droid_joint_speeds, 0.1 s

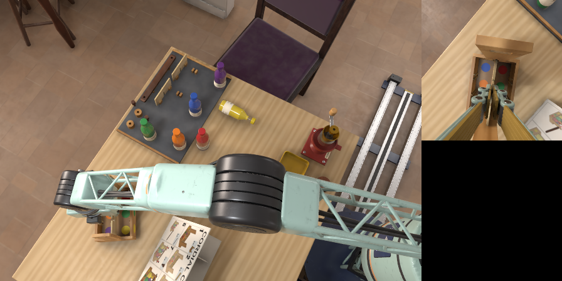R joints -22 64 64 0 51 -103, 959 382 88, 1 0 -100, -82 -57 -1, 4. Torso joints 176. Base. Camera 585 357 1276, 17 -28 -94, -86 -51 0

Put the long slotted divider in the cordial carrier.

[0.00, 0.03, 0.00, 0.00, -0.02, 0.00, 1.00, 0.000, 0.000, 0.000, 0.00]
